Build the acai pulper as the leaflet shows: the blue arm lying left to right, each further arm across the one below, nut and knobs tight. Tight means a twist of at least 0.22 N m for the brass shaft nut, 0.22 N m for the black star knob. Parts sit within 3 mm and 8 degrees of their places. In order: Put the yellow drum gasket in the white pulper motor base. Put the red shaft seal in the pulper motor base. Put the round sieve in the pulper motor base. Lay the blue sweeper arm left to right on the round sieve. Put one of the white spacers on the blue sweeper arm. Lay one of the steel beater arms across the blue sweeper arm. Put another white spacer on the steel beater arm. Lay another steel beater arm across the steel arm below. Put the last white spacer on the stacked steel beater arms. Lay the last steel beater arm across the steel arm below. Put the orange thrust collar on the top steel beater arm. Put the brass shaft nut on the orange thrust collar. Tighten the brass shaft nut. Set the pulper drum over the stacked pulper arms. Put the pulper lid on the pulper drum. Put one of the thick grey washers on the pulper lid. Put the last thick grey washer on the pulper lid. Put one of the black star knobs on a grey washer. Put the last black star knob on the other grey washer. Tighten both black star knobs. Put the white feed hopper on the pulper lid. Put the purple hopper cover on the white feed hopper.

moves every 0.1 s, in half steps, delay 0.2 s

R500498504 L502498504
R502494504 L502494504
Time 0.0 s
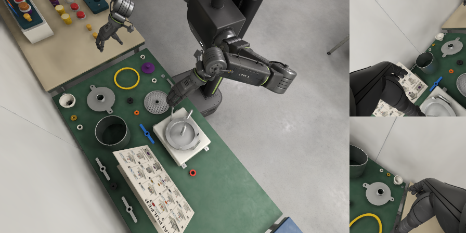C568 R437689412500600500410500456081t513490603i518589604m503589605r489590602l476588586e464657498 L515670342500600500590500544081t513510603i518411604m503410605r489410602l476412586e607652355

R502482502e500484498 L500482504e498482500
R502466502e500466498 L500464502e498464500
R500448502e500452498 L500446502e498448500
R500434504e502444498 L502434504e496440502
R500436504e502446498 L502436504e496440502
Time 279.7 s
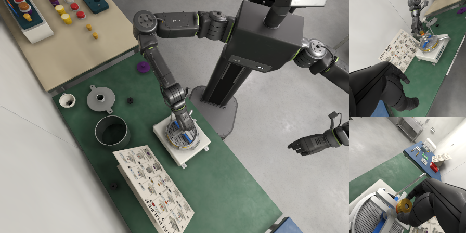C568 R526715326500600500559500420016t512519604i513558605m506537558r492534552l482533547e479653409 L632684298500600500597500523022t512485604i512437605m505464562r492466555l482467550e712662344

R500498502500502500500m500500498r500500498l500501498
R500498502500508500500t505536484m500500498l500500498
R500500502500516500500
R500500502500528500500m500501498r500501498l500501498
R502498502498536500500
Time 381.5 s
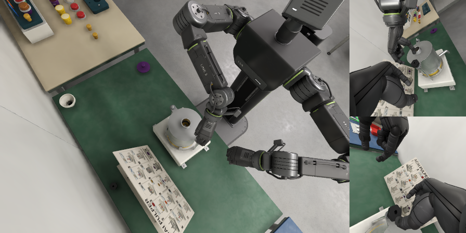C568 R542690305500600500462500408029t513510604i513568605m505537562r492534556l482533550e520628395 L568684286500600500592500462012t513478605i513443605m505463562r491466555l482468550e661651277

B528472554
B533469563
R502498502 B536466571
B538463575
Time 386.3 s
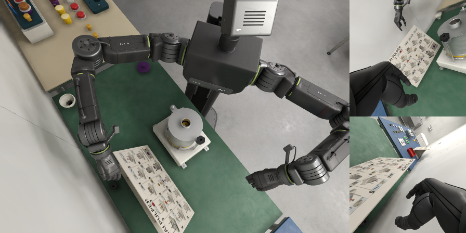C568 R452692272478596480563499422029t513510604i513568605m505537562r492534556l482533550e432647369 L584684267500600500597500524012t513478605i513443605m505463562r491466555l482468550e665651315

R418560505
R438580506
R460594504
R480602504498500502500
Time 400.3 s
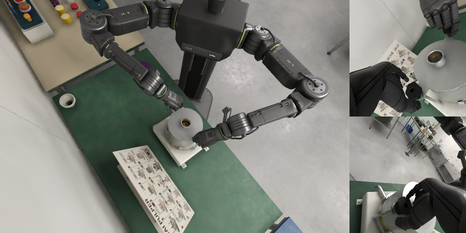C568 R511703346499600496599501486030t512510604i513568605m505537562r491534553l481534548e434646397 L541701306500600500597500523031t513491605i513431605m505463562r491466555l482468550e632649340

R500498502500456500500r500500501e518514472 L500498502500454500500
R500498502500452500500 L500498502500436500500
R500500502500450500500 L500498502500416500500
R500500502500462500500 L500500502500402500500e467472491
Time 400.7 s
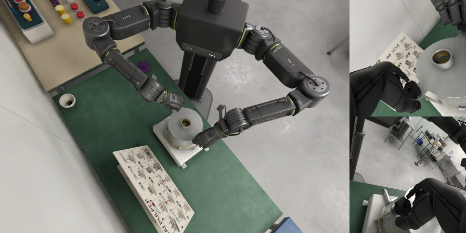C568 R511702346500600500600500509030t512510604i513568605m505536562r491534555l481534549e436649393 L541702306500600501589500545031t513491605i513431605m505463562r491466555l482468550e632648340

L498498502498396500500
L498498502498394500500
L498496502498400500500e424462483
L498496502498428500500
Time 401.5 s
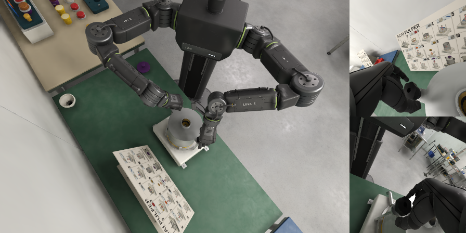C568 R511703346500600500596500529030t512510604i513568605m505536562r491534555l481534549e439651389 L540702306499600500515500599031t513491605i513431605m505463562r491466555l482468550e618639337

hold
hold
L500500502
L502500502
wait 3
R500498502500506500500t501503500i500497500l501499501 L500500502500506500500t500497500i500503500
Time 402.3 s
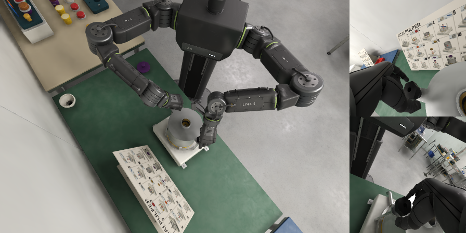C568 R511702346500600500596500529030t512510604i513568605m505536562r491534555l481534549e439651389 L541702306500600500515500599031t513491605i513431605m505463562r491466555l482468550e618639337

R500498502500514500500t501505500i500495500 L500500502500512500500t500495500i500505500
R500500502500524500500 L500500502500524500500i500505500
R500500504500538500500t500505500i500495500e486486521 L502498504500538500500t500496500i500505500e529504507
R500500502500570500500t500504500i500495500 L502498504500570500500t500496500i500505500
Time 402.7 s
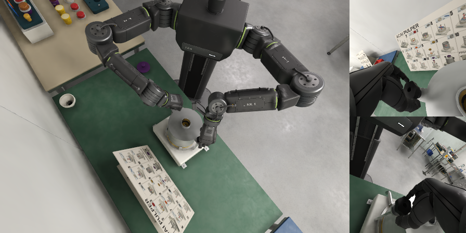C568 R511702346500600500598500522024t513514604i513564606m505536562r491534555l482533550e438651390 L541703306500600500521500598025t513487605i513435605m505463562r491466555l482468550e619639337

R500498502500600502500t500499500i500495500 L502498504500600500500t500495500i500505500
R502498504498616500500t501500500i500499500e484432550 L502498502500616502500t500499500i499500500e556518519
R502496504498618500500t501507499i500492498m500500499 L502498502500618502500t500494499i501507499m500500499
R503498506498614498500t501515497i501486496m500500497r500500498l500500498e512420525 L502498500498614504500t500488497i502515497m500500497r500500498l501499498
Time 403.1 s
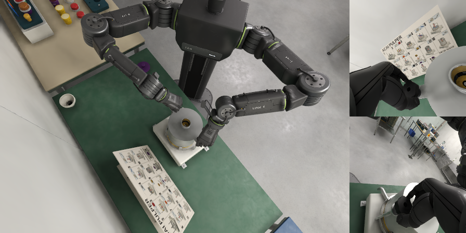C568 R511703345498600501598502481022t512514605i513562606m505536562r491534555l482533550e435647395 L541703307501600501558498581021t513484605i512437605m505463562r491466555l482468550e626641339

R503498506498610498500t503520496i502482495l501500498e515454507 L500498500498612504500t500483496i503521495
R504496504498612498500m500500497r500500498 L500496500500614504500t500485496m500500497r500500497
R504496504496620500500t506519496m500500497r500500498l501500498 L500496500500620502500t500483496i503520495m500500497l501500498
R504494502496612498500r500500498 L500496502500612504500r500500498
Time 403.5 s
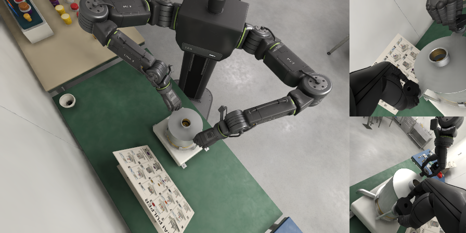C568 R511703346499600502559502419019t508516604i513559605m505536559r492534553l483533548e436634400 L541703306502600500598499519019t514483605i512438605m505463559r491466553l482467548e630648339

R506494501494576499500i502482495m500500497r500500498l500500498 L500496504502576504500t498482496m500500497r500500498l500500498
L500496504502538504500r500500498l500500498
Rt508519496m500500497r500500498l500500498
R506496501 Lm500500498r500500498l500500498
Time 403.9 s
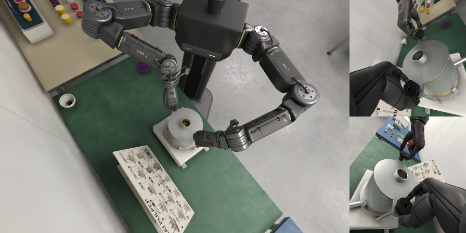C568 R511703346501600500514500401020t508516604i512559605m505537556r492534551l482533546e440634395 L541703306500600500596500471020t514483605i513439605m505463556r492466551l482467546e626654336

R506496501500500502500
Ri503483496m500501499r500501498l500501498
Lt500481495i502518495m500499498r500499498l500499499
R502498502
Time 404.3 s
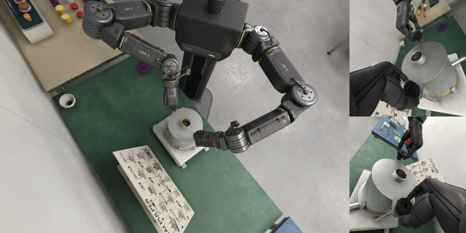C568 R511703346500600500512500401020t508516604i512559605m505537554r492534549l482533544e441633394 L540703306500600500595500468020t513484605i513439605m505463554r492467549l482467544e625655336

hold
Rt508519496m500500499r500501499l500501500
hold
Ri502484495 Li501517495r500499500l500499500
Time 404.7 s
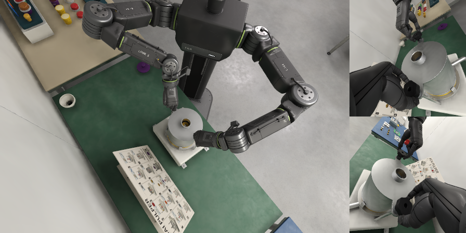C568 R510703346500600500512500401020t509515604i513559606m505537553r492535548l482534543e440633394 L540703306500600500595500468020t513484605i513439605m505462553r492466548l482466543e625655336

R506498501500498500500t504509499i501492498 L502498502500498500500t500491498i501508498
R508496501500494500500t499500500i501500500m500500501r500499500l500499500 L502498502500494500500t500501500i501500500r500501500l500501500
R508496501500484500500t500499500i501501500 L502498502500484500500i501499500r500501500l500501500
R506496501500472500500t500499500i500502500 L502498502500472500500t500501500i500498500
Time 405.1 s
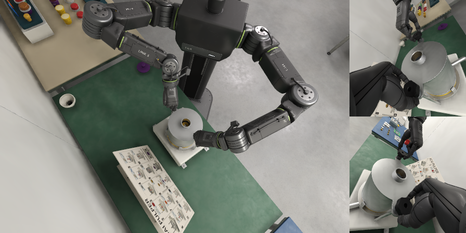C568 R511703346500600500513500401021t509514604i512560605m505537552r492535548l482535543e440634394 L540703306500600500595500469021t513485605i513439605m505462553r492465548l482465543e625655336

R504498502500446500500t501499500i500502500 L504498502498444500500t500502500i500498500
R502500502500418500500t501498500i500503500e475504534 L502500502498410500500t500503500i500497500e536460521
R498500502500398500500t503496500i500506500m500499504r500500503l500500501 L502498504500386500500t500504500i500497500
R498498500500390500500t503497500i500505500m500500505r500499503l501499504 L500498504500376502500i500497500
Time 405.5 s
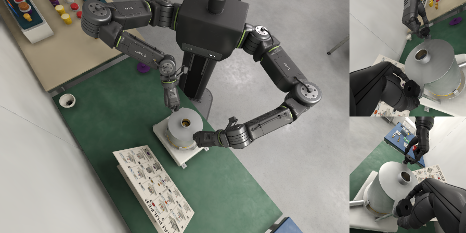C568 R512703346500600501533501406025t509512604i513562606m505537553r492535548l481534543e439634396 L541703306501600500600499491025t513486605i514436605m505462553r492466548l481466543e627654337

R498496500500386498500t503500500i500503500m500500505r500501504 L498496504500372502500i499499500m500500502r500500501l500500501
R500496498500384496500t502502500m500500505r500500504 L498498504498370502500t500499500m500501505r500501502l500500503
R502498500500382496500r500500504 L498498502498368502500t500499500m500502506r500500504e445462487
R502498500502380496500m500500503r500499503l500500501 L498498500498366500500m500501506l501501505
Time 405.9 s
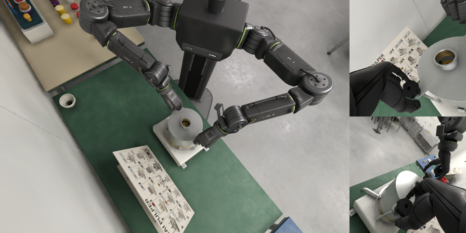C568 R511703346498600501588502452029t512510604i513567606m505537559r492535552l482533547e434639399 L541703307501600501575498566029t513489605i513433605m505463555r492466549l481466544e629642340

R502498502502380496500t500501500l500500501 L498494498496388500500m500500505r500500503
R502498504502380496500m500500501l500500501e544546432 L500496500496430498500l501501503
R502498504502402496500l500500501 Lr500500502
R504498504500440498500r500500501l500500502 Lm500500501r500500502l500500501
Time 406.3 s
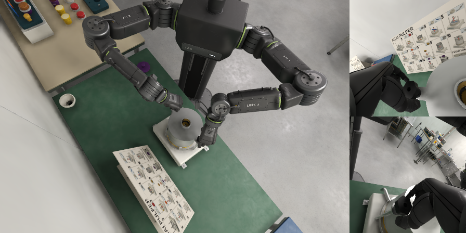C568 R511703346499600500598501520028t513511604i513567606m505537562r492534555l482533548e438650390 L541703306499600500518500598027t513488605i513433605m505464561r492467553l482467549e619638337

R504498504500474500500 Ll500500501
L500498504500500500500r500500502
hold
hold
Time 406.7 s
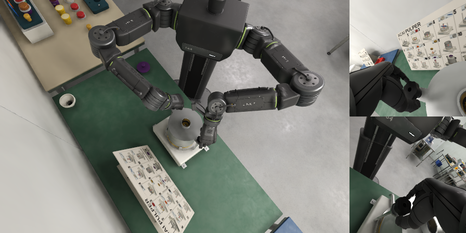C568 R512702346500600500589500545028t512512604i513567606m505537562r492534556l482533550e441652386 L541703306500600500515500599027t513488605i513433605m505464562r492467555l482467550e618638337

hold
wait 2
L502500502
hold
hold
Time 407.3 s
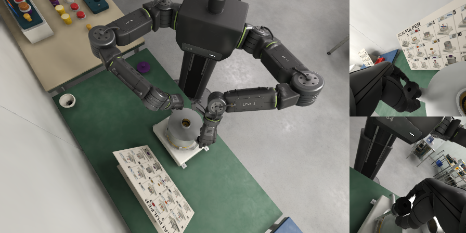C568 R512703346500600500589500545028t512512604i513567606m505537562r492534556l482533550e441652386 L541703306500600500515500599027t513488605i513433605m505464562r492467556l482467550e618638337

R500500502500506500500t500505500i500495500 L500498502500506500500t500495500i500505500
R500500502500512500500 L500498502500514500500
R500498502500524500500t500505500i500494500 L500498502500524500500i500505500
R500498502500538500500t500499500i500494500 L502498502500538500500t499500500i500505500e527504508
R500498502500566500500t501500500i500498500 L502498502500564500500i500505500
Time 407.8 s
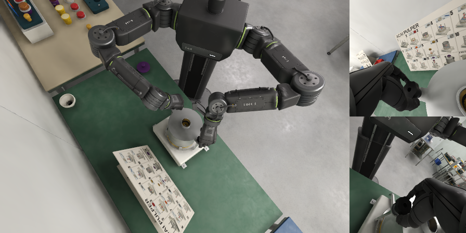C568 R511703346500600500592500539022t512515605i513563606m505537562r492534556l482533550e440652387 L541703306500600500521500598022t513485605i513438605m505464562r492467556l482467550e619638337

R500500502498590502500t502507499i501493498m500500499r500500499e464470551 L502498502500590500500t499496499i500504499
R500498504498608500500t501513498i501488497m500500497r500500497l501500498 L500500504500608500500t500488498i501510498m500500498r500499498l500500499
R500498504498614500500t502517497i502485496e481428554 L500498504500616502500t501482496i502517495m500500497r500500497l501500498
R500496504498616498500t503518496i502485496m500500497 L500498504500616504500t501483496i503519495
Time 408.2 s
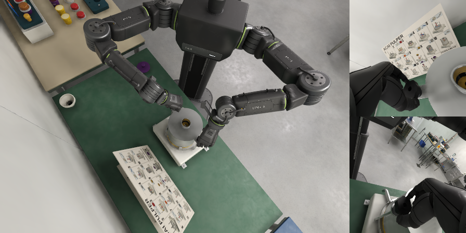C568 R511703345498600500600502493021t511515604i513559605m505537561r492534555l482533550e435647394 L541703306501600501562499578020t513484604i512438605m505464562r492466555l482467550e627640340

R501496506500614498500t504519496i502485496m500500497r500500498l501500498e511416529 L500496502500614504500t502484496i504521494m500500497r500500498l501500498
R503496508500612498500r500500498e513450511 L500496502500614504500m500500497r500500498l500500498
R505496508498614500500t505518496m500500497r500500498l500500498 L500496504500616504500i503520495r500500498l500500498
R504496504496618500500r500500498l500500498 L501496506500618504500m500500497r500500498l500500498
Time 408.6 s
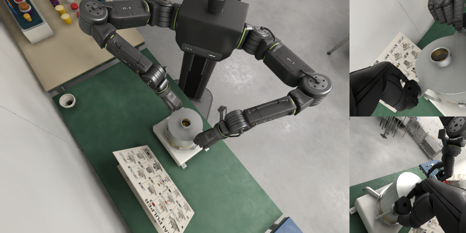C568 R511703345499600501579502439019t510516604i513559605m505537558r492534552l483533547e435637400 L541703306502600500595498530018t513482604i512438605m505464558r492466552l483467548e631645340

R506494501494614501500 L501496506500614504500e437544470
R506494501494584499500t508517496i502484495m500500498r499500498l500500498 L503496506500584504500t500484497m500500498r500500498l500500498
L503496506500546502500
Lt500483496m500499498r500499498l500499498
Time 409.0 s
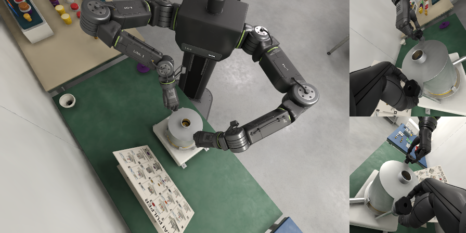C568 R510703346500600501524501403019t509516604i513559605m505537555r492533550l483533545e438633397 L541703306500600500593500464019t513482604i512439605m505463555r492466550l482467546e625654336

Rt508519496i502486496m500501498r500501499l500501499 L505496506500504500500
hold
hold
R504498504 Lt503482496r499499499l500499499
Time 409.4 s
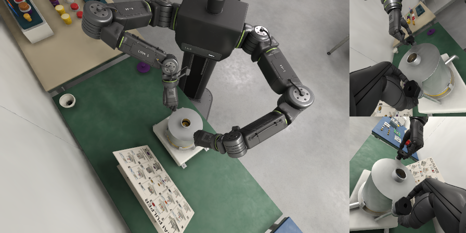C568 R510703346500600500512500401020t509515604i513558605m505537553r492534549l482533544e441633394 L540703306500600500588500452019t512483604i512439605m505463553r492466548l482466544e621655335

Rt509519496r500501499l500501499
hold
hold
Rt507518496i502486497 Lt503483496r500499500
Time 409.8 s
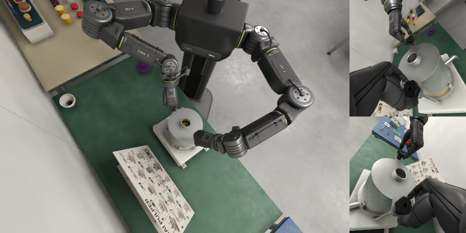C568 R510703346500600500512500401020t511515604i513559605m505538552r492535548l482535543e440633394 L540703306500600500588500452019t512483604i512439605m505462553r491465547l482465543e621655335

R508496501500496500500t503509499i501493499 L504498504500496500500t501492499i501509499
R510496501500492500500t499500500i500499500 L504498504500490500500t500501500i500499500r500501500
R510496501500480500500t500499500i500501500 L504498504500478500500r500501500
R508496501500464500500t500498500i500501500 L504498502500462500500t500501500i500498500
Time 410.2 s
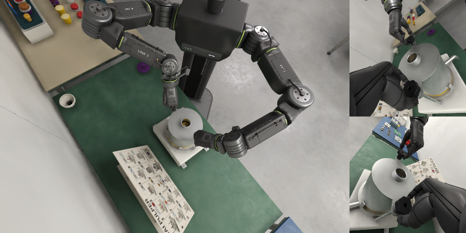C568 R510703346500600500514500401022t510515604i512559605m505538552r492535547l482535543e440633394 L540703306500600500589500454021t511484605i512438606m505462553r492464547l482465543e621655335

R504498502500436502500t502498500i501502500 L504498502500434500500t501502500i500499500
R502500502500410500500t502498500i501503500e477500534 L502498502498408500500t501503500i500498500e546464524
R500500502500392500500t501497500i500503500 L500498502498392500500t501504500i501497500m500501504r500501502l500501503
R500498498500388498500t501499500i500503500m500499502r500500502l500500501e475534514 L500498502500388502500m500501506r500501505
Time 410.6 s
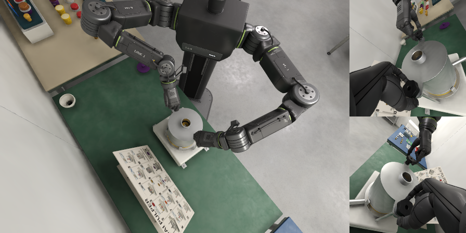C568 R512703346499600501538501408025t510512604i513561605m505538552r492535547l482535543e438634396 L541703306500600500598500478024t511485605i512435606m505462553r492465547l482465543e625654336

R500496498498386496500t501500500i500503500m500500505r500498503l500499503 L500498504500386502500t501501500m500501506l500501505
R500496498500384496500t501502500m500500505r500499505l501498504 L498498504500386502500m500500505
R500498502500382496500t501502500m500500505r500499503l501499504 L496496504498384502500i500501500m500500504r500500502l500500502
R500498502502380496500m500500505r500500502l500500503 L498496502498382502500r500500502l500500501
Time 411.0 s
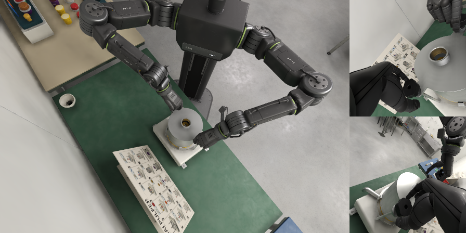C568 R511703346498600500591502458028t511511604i513566605m505537556r492534550l482534545e434641399 L541703306501600501586499550027t512488605i513433606m505464560r492466552l482467547e630642341

R502498504502380496500m500499504r500500502l500500503e536550436 L500496500498380500500l500500501e438472483
R502498504502384498500l500500501e550528431 L500496500498384500500r500500502
R502498504500416498500m500500502r500500502l500500501 L500496500496416500500l500500501
R502498502500452500500m500500501r500500502l500500501 L500498502496454498500
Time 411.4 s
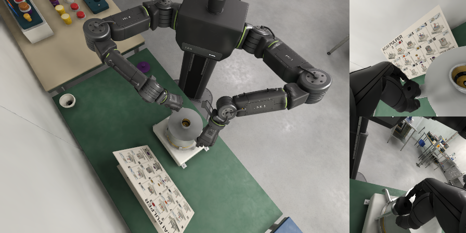C568 R511703346499600500598501517027t512512604i513566605m505537561r492534553l482533549e436650392 L541703306500600502542499591027t513488605i512433606m505464562r492466554l482467548e625638340

Lr500500501l501500501
L500498504
hold
hold
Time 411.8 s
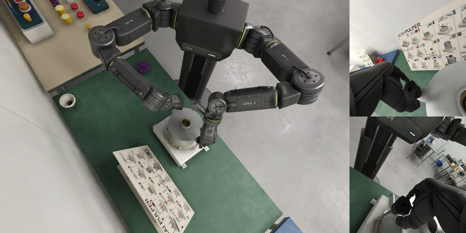C568 R512703346500600500589500545027t512512604i513566605m505537562r492534555l482533550e442652386 L541703306500600500515500599027t513488605i512434606m505464562r492466555l482467549e617635338

hold
hold
R498500504
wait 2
R500500502
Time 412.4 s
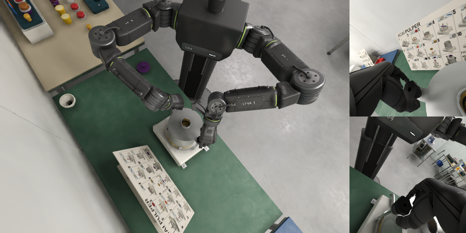C568 R511703346500600500589500545027t512512604i513566605m505537562r492534555l482533550e441652386 L541703306500600500515500599027t513488605i512434606m505464562r492466556l482467550e617635338

hold
hold
R500498502500506500500t501505500i500495500 L500498502500504500500t500495500i500505500
R500498502500514500500 L500498502500512500500
R500498502500526500500i500495500 L500498502500524500500t500495500i500506500
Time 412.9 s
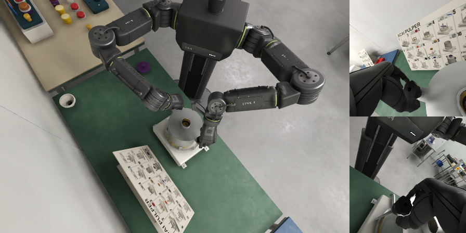C568 R511703346500600500590500545026t512513604i513565605m505537562r492534555l482533550e441652386 L541703306500600500516500599026t513487605i512434606m505464562r492466556l482467550e617635338

R500500502500538500500t500504500i500501500e484486522 L500500502500538500500t500501500i500507500
R500500502500564500500t500505499i500494499 L502500502500566500500t500499500i500503500
R500500502500590500500t501511498i501489498m500500497r500500498l500500498 L502500502502590500500t500492499i501509498m500500499r500500499e560516517
R500498504498608500500l501500498 L502498504502608502500t500484497i502514496m500500497r500500497l500500498
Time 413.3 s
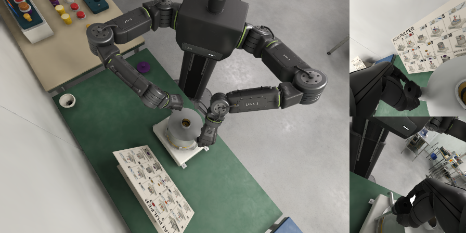C568 R511703346500600500596500530021t512516604i513563605m505537562r492534555l482533550e440651388 L541703306500600500531500595022t513486605i512439606m505464562r492466556l482467550e620636338

R501498506498616500500t503511498i501489498r500500497 L502498504500614502500t500480495i503519494
R501498506498614498500t503513497i501488497m500500497l501500498e498418542 L502498502498614504500t500482496m500500497
R503498506498610498500t504516497i502486497r500500498e512416527 L502496502498610504500i503521494m500500497r500500498l501500498
R505498506500608498500t504517496i502485496m500500497r500500498l500500498e515442511 L502496502500610504500r500500498
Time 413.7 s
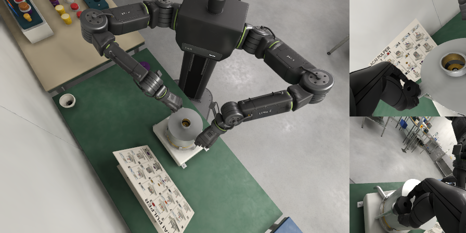C568 R511703345498600500592502460019t510517604i513560605m505537559r492534553l483533547e434640399 L541703306502600501585498553019t513482604i512438605m505464559r492466553l482467548e630641341

R505498506500612500500m500500497r500500498l500500498 L500496502500614502500t500483496m500500497r500500498l500500498
R506496503498616500500t506517496r500500498 L500496502500618504500r500500498l500500498
R506496501494616501500 L502496504500616504500
R506494501494588499500t508516496m500500498r500501498l500501498 L502496504502588504500m500500498r500500498l500500498e446530477
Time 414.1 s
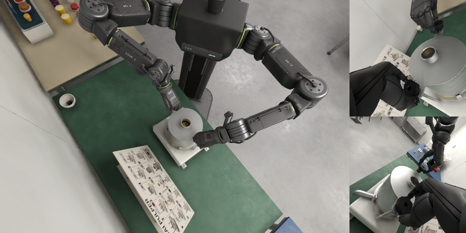C568 R510703346499600502549503413018t508518604i513560605m505537555r492533550l482533545e437633399 L541703306502600500599498489019t514483604i512439605m505464556r492467551l482467546e628651338

R508496499494550499500 L502496504502550502500
R508496499
R508496501 Lt499482495m500499499r500499499l500499499
Rt509518497i502488497m500501499r499501499l500501499
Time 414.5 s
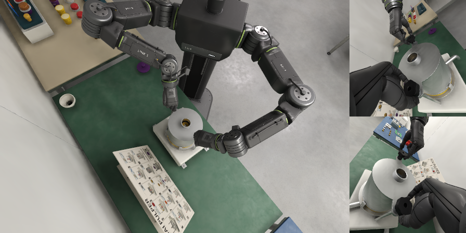C568 R510703346501600500512500401019t508516604i513559605m505537553r492534548l482534543e441633394 L541703306500600500588500453019t514483605i512439605m506464554r492467549l482467544e621654335

R508496501500500502500
hold
Lt499482496m500499499r500499499l500499500
hold
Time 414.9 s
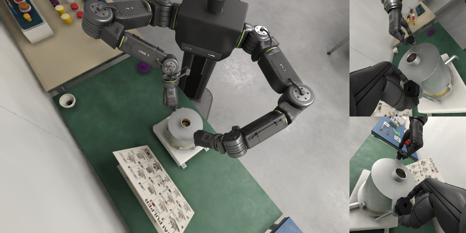C568 R510703346500600500511500401020t509516604i513559605m505538553r491535547l482535543e441632394 L540703306500600500588500452020t513483604i512439605m505463553r492466548l482466543e621654335

hold
Rt510518496i501487497r500501499
L506494501r499499499
L508494501
